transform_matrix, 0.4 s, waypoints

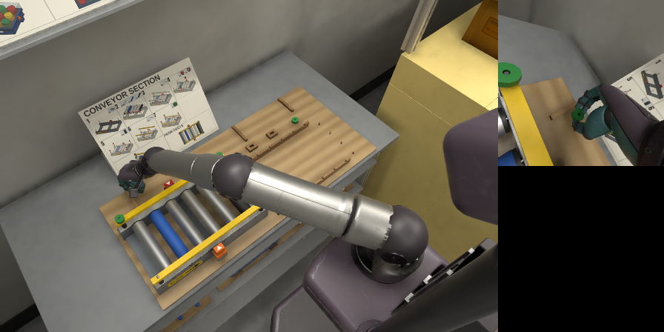R 729 350 80, 3 2 -100, 84 55 3, 20, tips 15 30 124, 24 65 125, 6 63 125, -10 43 56, -22 41 51. Base. Camera 8 417 1130, 44 -33 -83, -61 -79 -1
matrix: -0.548 0.836 0.026 0.729 0.837 0.548 0.018 0.350 0.001 0.031 -1.000 0.080; gripper: 0.020; thumb: 0.015 0.030 0.124; index: 0.024 0.065 0.125; middle: 0.006 0.063 0.125; ring: -0.010 0.043 0.056; little: -0.022 0.041 0.051
base: 0.000 0.000 0.000

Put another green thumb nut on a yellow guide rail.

matrix: -0.785 0.619 0.021 0.687 0.619 0.785 0.028 0.362 0.001 0.035 -0.999 0.136; gripper: 0.005; thumb: 0.017 0.042 0.121; index: 0.023 0.058 0.123; middle: 0.006 0.059 0.124; ring: -0.010 0.044 0.056; little: -0.021 0.041 0.052
